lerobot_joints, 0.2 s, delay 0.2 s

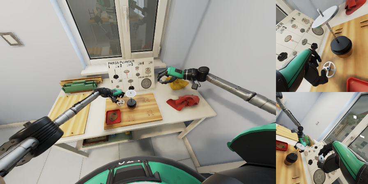R joints 33 66 -43 91 140 -40 -81, 516 -231 1041, 31 48 -82, 43 70 57, 17, tips 15 30 124, 24 63 125, 6 62 126, -11 43 56, -22 42 51. L joints 47 18 -62 51 73 -36 -34, 581 65 814, 5 -5 -100, -66 75 -7, 17, tips 17 -24 107, 17 -70 108, 6 -43 74, -10 -40 66, -21 -39 60. Torso joints 377. Base. Head -9 47. Camera 88 -12 1435, 66 -10 -74, -15 -99 0
{"right_j1.pos": 32.9, "right_j2.pos": 65.6, "right_j3.pos": -42.9, "right_j4.pos": 91.5, "right_j5.pos": 140.1, "right_j6.pos": -40.4, "right_j7.pos": -80.7, "right_grip.pos": 18, "right_thumb_x.pos": 15.1, "right_thumb_y.pos": 30.3, "right_thumb_z.pos": 123.6, "right_index_x.pos": 24.3, "right_index_y.pos": 62.5, "right_index_z.pos": 125.4, "right_middle_x.pos": 5.7, "right_middle_y.pos": 62.2, "right_middle_z.pos": 125.6, "right_ring_x.pos": -10.5, "right_ring_y.pos": 42.8, "right_ring_z.pos": 56.1, "right_little_x.pos": -22.0, "right_little_y.pos": 41.5, "right_little_z.pos": 50.8, "left_j1.pos": 47.5, "left_j2.pos": 18.5, "left_j3.pos": -61.7, "left_j4.pos": 51.2, "left_j5.pos": 73.5, "left_j6.pos": -36.0, "left_j7.pos": -34.3, "left_grip.pos": 18, "left_thumb_x.pos": 17.1, "left_thumb_y.pos": -24.4, "left_thumb_z.pos": 106.5, "left_index_x.pos": 17.0, "left_index_y.pos": -69.7, "left_index_z.pos": 107.6, "left_middle_x.pos": 6.2, "left_middle_y.pos": -43.3, "left_middle_z.pos": 74.3, "left_ring_x.pos": -9.7, "left_ring_y.pos": -40.4, "left_ring_z.pos": 66.3, "left_little_x.pos": -21.5, "left_little_y.pos": -38.6, "left_little_z.pos": 59.6, "t1.pos": 377.5, "forward.pos": 0.0, "left.pos": 0.0, "turn_left.pos": 0.0, "pan.pos": -8.7, "tilt.pos": 46.7}

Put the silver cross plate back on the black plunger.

{"right_j1.pos": 32.9, "right_j2.pos": 65.6, "right_j3.pos": -42.9, "right_j4.pos": 91.5, "right_j5.pos": 140.1, "right_j6.pos": -40.4, "right_j7.pos": -80.7, "right_grip.pos": 3, "right_thumb_x.pos": 16.9, "right_thumb_y.pos": 41.7, "right_thumb_z.pos": 120.1, "right_index_x.pos": 23.0, "right_index_y.pos": 56.9, "right_index_z.pos": 124.1, "right_middle_x.pos": 5.5, "right_middle_y.pos": 57.1, "right_middle_z.pos": 123.9, "right_ring_x.pos": -10.7, "right_ring_y.pos": 43.1, "right_ring_z.pos": 56.0, "right_little_x.pos": -21.6, "right_little_y.pos": 41.5, "right_little_z.pos": 50.8, "left_j1.pos": 47.1, "left_j2.pos": 15.3, "left_j3.pos": -60.6, "left_j4.pos": 44.8, "left_j5.pos": 76.4, "left_j6.pos": -34.8, "left_j7.pos": -41.6, "left_grip.pos": 18, "left_thumb_x.pos": 17.0, "left_thumb_y.pos": -24.3, "left_thumb_z.pos": 106.5, "left_index_x.pos": 17.0, "left_index_y.pos": -69.9, "left_index_z.pos": 107.7, "left_middle_x.pos": 5.9, "left_middle_y.pos": -43.3, "left_middle_z.pos": 74.5, "left_ring_x.pos": -10.6, "left_ring_y.pos": -40.5, "left_ring_z.pos": 66.3, "left_little_x.pos": -21.4, "left_little_y.pos": -39.3, "left_little_z.pos": 59.2, "t1.pos": 377.5, "forward.pos": 0.0, "left.pos": 0.1, "turn_left.pos": 0.0, "pan.pos": -8.6, "tilt.pos": 46.7}
